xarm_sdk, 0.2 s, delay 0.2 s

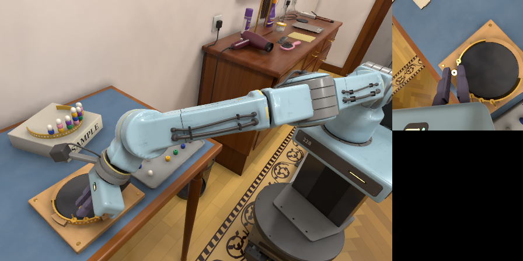R 890 -89 855, 64 -10 -76, -16 -99 0, 12. Camera 905 257 1289, -49 -62 -61, -83 55 10
arm.set_servo_cartesian([889.7, -89.2, 854.8, -179.8, -40.1, -9.5])
arm.set_gripper_position(147)

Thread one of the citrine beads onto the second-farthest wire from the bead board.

arm.set_servo_cartesian([889.9, -89.2, 829.0, -179.7, -40.1, -9.6])
arm.set_gripper_position(98)
